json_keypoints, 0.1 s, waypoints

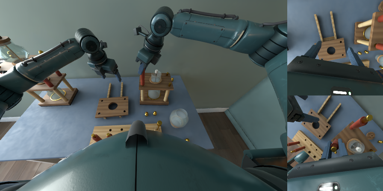R 493 -16 261, 20 29 -94, 83 -56 0, 21. L 515 147 203, 24 -9 -97, -34 -94 0, 84. Base. Head -3 50. Camera 106 -4 534, 64 -3 -77, -5 -100 0
{"right": {"points": [468.7, -51.0, 373.6, 475.4, -4.8, 261.2, 509.7, -27.7, 261.4]}, "left": {"points": [485.3, 158.5, 318.5, 496.6, 98.4, 202.8, 532.5, 196.5, 202.5]}, "base": [0.0, 0.0, 0.000], "head": [-0.051, 0.873]}

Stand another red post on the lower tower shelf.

{"right": {"points": [469.3, -50.9, 370.0, 477.5, -5.8, 257.5, 508.4, -26.4, 257.6]}, "left": {"points": [485.4, 158.6, 318.5, 496.7, 98.5, 202.8, 532.6, 196.6, 202.5]}, "base": [0.4, 0.6, 0.001], "head": [-0.047, 0.873]}
